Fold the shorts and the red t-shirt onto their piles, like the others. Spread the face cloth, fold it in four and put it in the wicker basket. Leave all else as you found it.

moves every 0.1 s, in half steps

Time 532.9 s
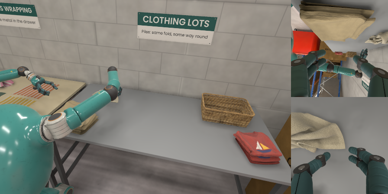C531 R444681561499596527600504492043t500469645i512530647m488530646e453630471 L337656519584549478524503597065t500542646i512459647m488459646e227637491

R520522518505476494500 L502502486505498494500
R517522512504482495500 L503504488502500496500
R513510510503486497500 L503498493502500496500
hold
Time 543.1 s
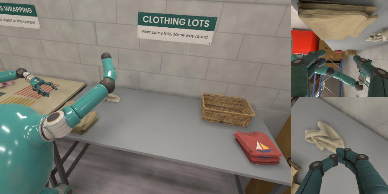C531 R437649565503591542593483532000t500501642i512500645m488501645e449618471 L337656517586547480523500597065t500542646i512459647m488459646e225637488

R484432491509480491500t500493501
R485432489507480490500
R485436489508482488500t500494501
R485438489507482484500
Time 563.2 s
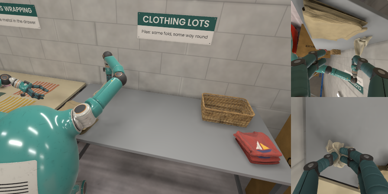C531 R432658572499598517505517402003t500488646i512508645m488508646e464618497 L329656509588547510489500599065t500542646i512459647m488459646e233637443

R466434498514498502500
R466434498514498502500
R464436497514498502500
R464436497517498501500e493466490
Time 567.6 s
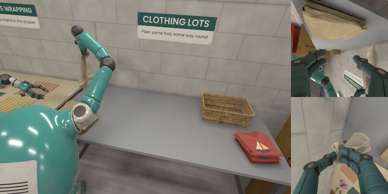C531 R392597568492575566509566426002t500487646i512506644m488506645e448594492 L329656509588547510489500599065t500542646i512459647m488459646e233637443

hold
hold
hold
hold
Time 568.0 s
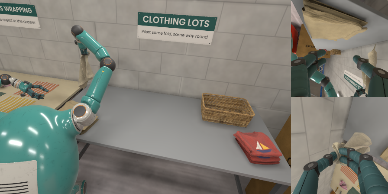C531 R392597568492575566509566426002t500487646i512506644m488506645e448594492 L329656509588547510489500599065t500542646i512459647m488459646e233637443

B499498499
B498494497
B496490495
B495487493
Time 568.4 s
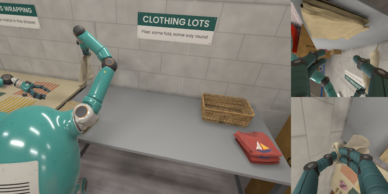C531 R397597567493575566508566425002t500487646i512506644m488506645e451593491 L333656508588547509490500599065t500542646i512459647m488459646e235637444

B493484491
B492481489
B491478487
B489475486
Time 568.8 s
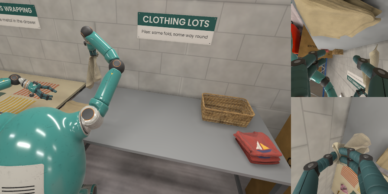C531 R412597563495575566505566425002t500487646i512506644m488506645e462593485 L346656507588547506493500600065t500542646i512459647m488459646e245637446

B488472484
B487470483
B487468482
B486467481
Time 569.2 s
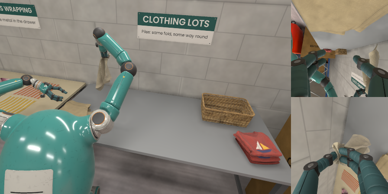C531 R435597556498575566501566425002t500487646i512506644m488506645e480594476 L366656504588547501499500600065t500542646i512459647m488459646e262637448

B485465480
B484464480
B484463479
B484462479
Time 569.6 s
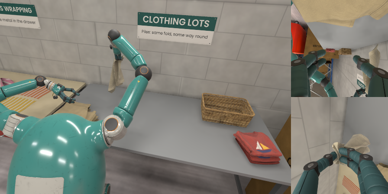C531 R462597546503575566497566425002t500487646i512506644m488507645e501594464 L389656499588547496505500600065t500542646i512459647m488459646e281637449

B484461478
B484462478
B484463479
B484463480
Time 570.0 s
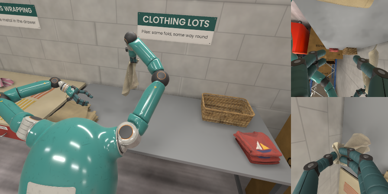C531 R489597535507575566492566426002t500487646i512506644m488507645e523594450 L413656492588547490511500599065t500542646i512459647m488459646e302637450

B484464480
B485465480
B486467481
B487469482
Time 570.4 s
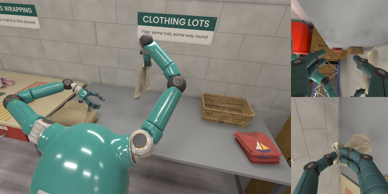C531 R512597522511575565487566426002t500487646i512506644m488507645e542594436 L435656484587547485517500598065t500542646i512459647m488459646e322637449

B488472484
B489474485
B490476487
B491479488
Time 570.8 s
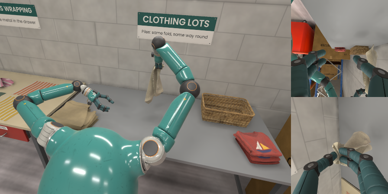C531 R529597513514575565484566427002t500487646i512506644m488507645e556594424 L450656478586547481522500598065t500542646i512459647m488459646e336637448

B493482490
B494486492
B496489494
B497492496
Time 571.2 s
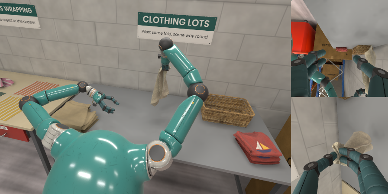C531 R538597507515575565482566427002t500487646i512506644m488507645e563594417 L458656474586547479524500597065t500542646i512459647m488459646e344637447

B498496498
hold
hold
hold
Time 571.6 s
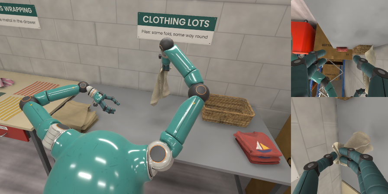C531 R538597507515575564482566427002t500487646i512506644m488507645e564594416 L458656474586547479524500597065t500542646i512459647m488459646e346637446

hold
hold
hold
hold
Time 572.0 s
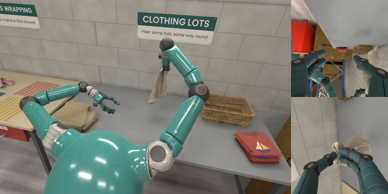C531 R539597507515575564482566427002t500487646i512506644m488507645e564594416 L458656474586547479524500597065t500542646i512459647m488459646e346637446

hold
hold
hold
hold
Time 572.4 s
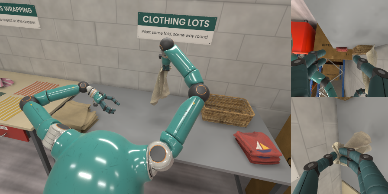C531 R539597507515575564482566427002t500487646i512506644m488507645e564594416 L458656474586547479524500597065t500542646i512459647m488459646e346637446

hold
hold
hold
hold
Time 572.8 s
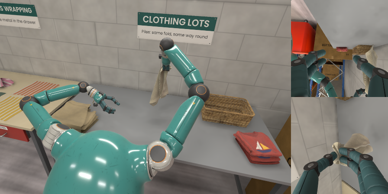C531 R539597507515575564482566427002t500487646i512506644m488507645e564594416 L458656474586547479524500597065t500542646i512459647m488459646e346637446

hold
hold
hold
hold
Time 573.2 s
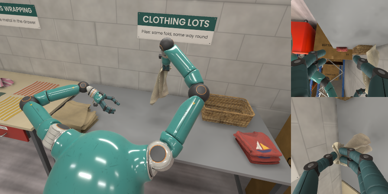C531 R539597507515575564482566427002t500487646i512506644m488507645e564594416 L458656474586547479524500597065t500542646i512459647m488459646e346637446

hold
hold
hold
hold
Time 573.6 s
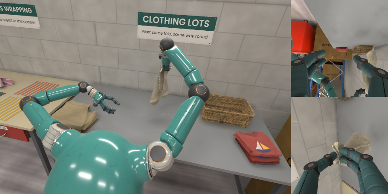C531 R539597507515575564482566427002t500487646i512506644m488507645e564594416 L458656474586547479524500597065t500542646i512459647m488459646e346637446

hold
hold
hold
hold
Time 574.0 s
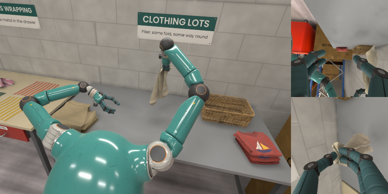C531 R539597507515575564482566427002t500487646i512506644m488507645e564594416 L458656474586547479524500597065t500542646i512459647m488459646e346637446

hold
hold
hold
hold
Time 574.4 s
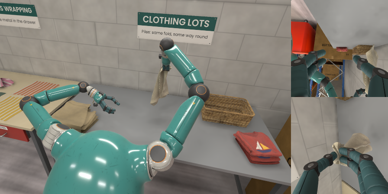C531 R539597507515575564482566427002t500487646i512506644m488507645e564594416 L458656474586547479524500597065t500542646i512459647m488459646e346637446

hold
hold
hold
hold
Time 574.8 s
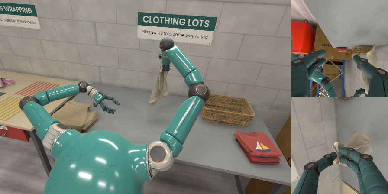C531 R539597507515575564482566427002t500487646i512506644m488507645e564594416 L458656474586547479524500597065t500542646i512459647m488459646e346637446

hold
hold
hold
hold
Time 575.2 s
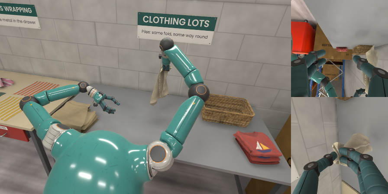C531 R539597507515575564482566427002t500487646i512506644m488507645e564594416 L458656474586547479524500597065t500542646i512459647m488459646e346637446

hold
hold
hold
hold
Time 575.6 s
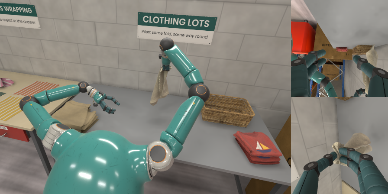C531 R539597507515575564482566427002t500487646i512506644m488507645e564594416 L458656474586547479524500597065t500542646i512459647m488459646e346637446

hold
hold
hold
hold
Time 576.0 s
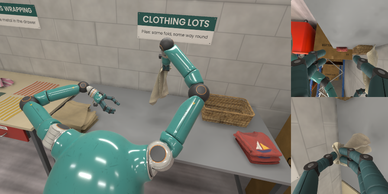C531 R539597507515575564482566427002t500487646i512506644m488507645e564594416 L458656474586547479524500597065t500542646i512459647m488459646e346637446

hold
hold
hold
hold
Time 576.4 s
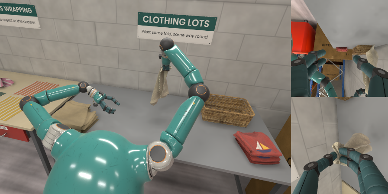C531 R539597507515575564482566427002t500487646i512506644m488507645e564594416 L458656474586547479524500597065t500542646i512459647m488459646e346637446

hold
hold
hold
hold
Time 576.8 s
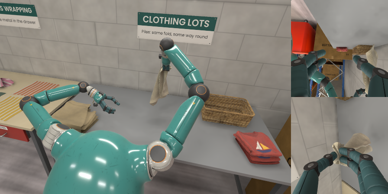C531 R539597507515575564482566427002t500487646i512506644m488507645e564594416 L458656474586547479524500597065t500542646i512459647m488459646e346637446

hold
hold
hold
hold
